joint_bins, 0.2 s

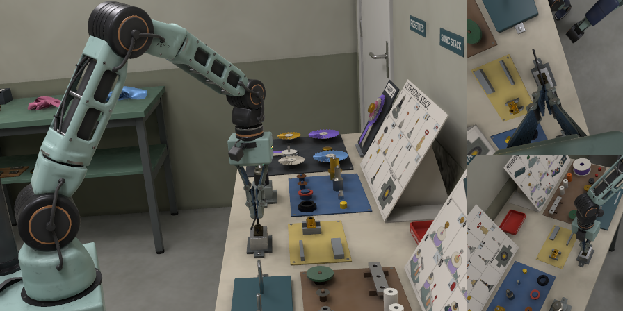R joints -7 27 19 102 -10 53 -34, 477 182 87, 0 0 -100, -91 43 0, 3. Torso joints 273. Base. Camera 131 -1048 646, 23 92 -31, 96 -27 -10

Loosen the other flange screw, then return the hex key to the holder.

112 126 108 128 138 128 210 0 128 128 128 128
